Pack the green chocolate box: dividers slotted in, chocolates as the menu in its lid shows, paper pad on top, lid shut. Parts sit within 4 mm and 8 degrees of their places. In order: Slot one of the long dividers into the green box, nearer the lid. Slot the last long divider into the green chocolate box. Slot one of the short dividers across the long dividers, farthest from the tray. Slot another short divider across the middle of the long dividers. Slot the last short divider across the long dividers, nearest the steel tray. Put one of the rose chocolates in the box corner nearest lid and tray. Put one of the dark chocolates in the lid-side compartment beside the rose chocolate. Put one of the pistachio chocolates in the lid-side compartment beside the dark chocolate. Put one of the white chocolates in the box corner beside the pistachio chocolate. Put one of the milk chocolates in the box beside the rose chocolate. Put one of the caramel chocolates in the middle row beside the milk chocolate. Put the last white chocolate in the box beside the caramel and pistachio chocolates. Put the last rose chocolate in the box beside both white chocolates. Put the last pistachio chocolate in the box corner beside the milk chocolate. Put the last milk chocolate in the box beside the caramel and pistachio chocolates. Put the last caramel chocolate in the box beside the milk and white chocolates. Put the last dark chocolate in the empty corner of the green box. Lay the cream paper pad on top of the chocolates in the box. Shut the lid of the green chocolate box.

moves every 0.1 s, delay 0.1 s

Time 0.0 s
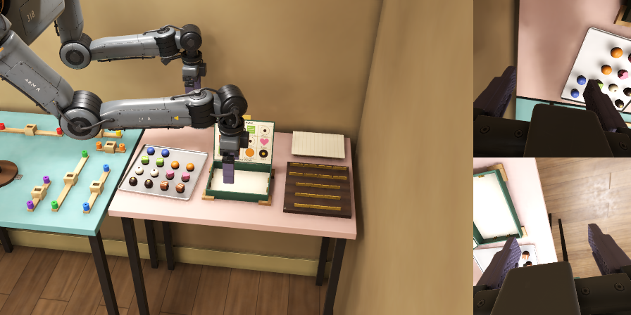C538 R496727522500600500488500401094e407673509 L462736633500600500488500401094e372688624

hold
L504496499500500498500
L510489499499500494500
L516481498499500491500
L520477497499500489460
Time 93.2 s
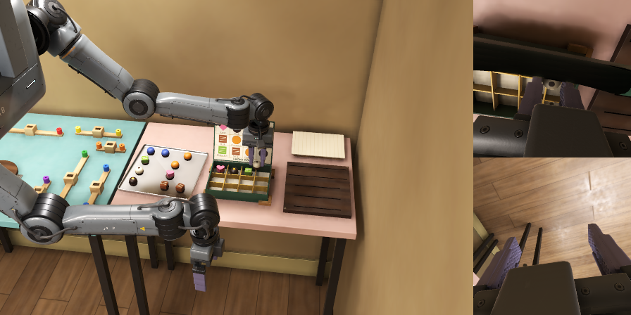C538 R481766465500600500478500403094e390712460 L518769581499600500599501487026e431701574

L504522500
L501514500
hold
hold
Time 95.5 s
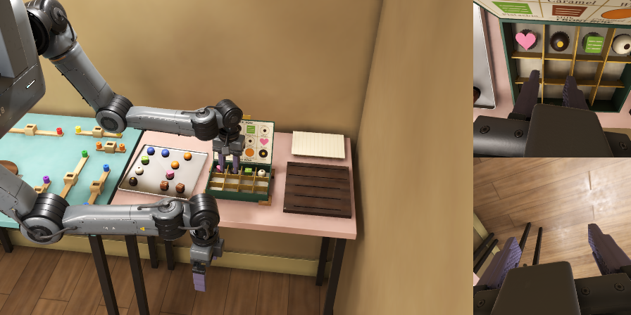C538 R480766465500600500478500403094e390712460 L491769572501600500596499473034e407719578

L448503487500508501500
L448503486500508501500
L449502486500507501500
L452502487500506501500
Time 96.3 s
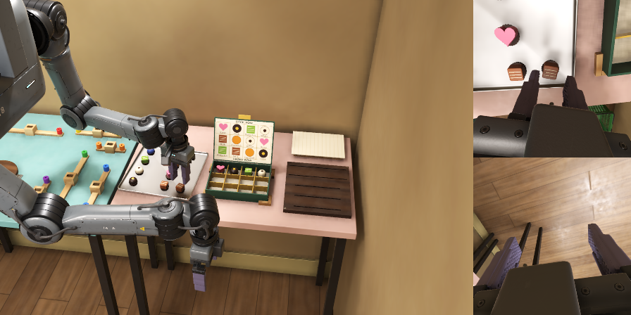C538 R480766465500600500478500403094e390712460 L454770561501600500589499455034e375726593

hold
hold
L500500500
hold
L500504500
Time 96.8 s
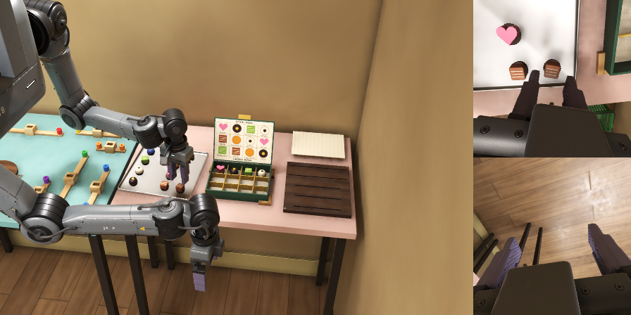C538 R480766465500600500478500403094e390712460 L454770562500600500589499455034e374726593

L500512500
L500517500
L500517500
L500512500501499500500
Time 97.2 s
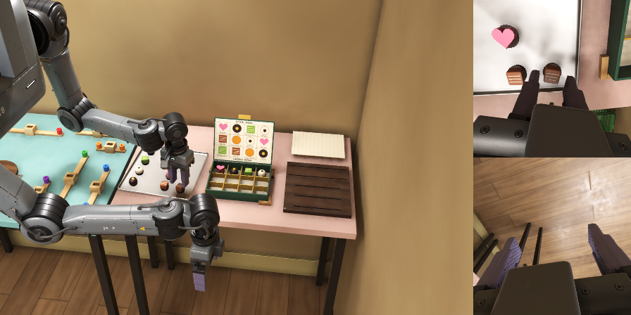C538 R480766465500600500478500403094e390712460 L454775562500600499589500455034e373727590

L500505500
L500501501500500500500
hold
L500500500500500500497
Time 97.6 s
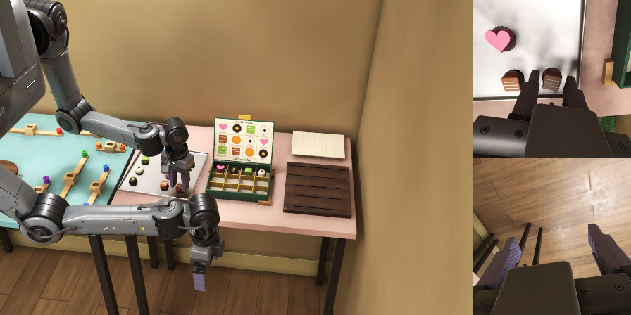C538 R480766465500600500478500403094e390712460 L454778562500600500590500456034e372727588

L500500500500500500496
hold
hold
L500500500500500500497
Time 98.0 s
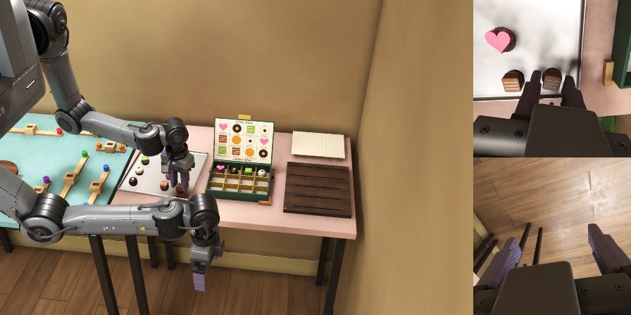C538 R480766465500600500478500403094e390712460 L454778562500600500590500456030e372727588

hold
L500500500500500500497
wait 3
L502486500
L506474502
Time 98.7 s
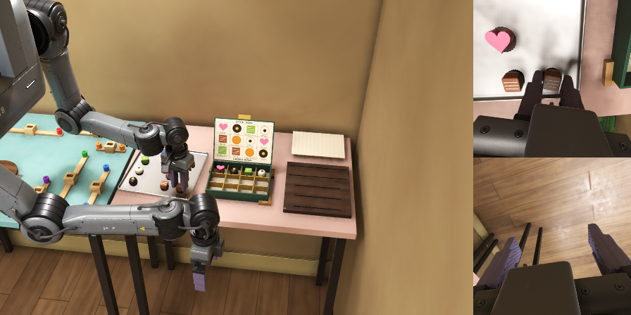C538 R480766465500600500478500403094e390712460 L454778562500600500590500456026e372727588

L516475506500496500500
L526482509500491500500
L536490512500488500500
L544497515500486500500
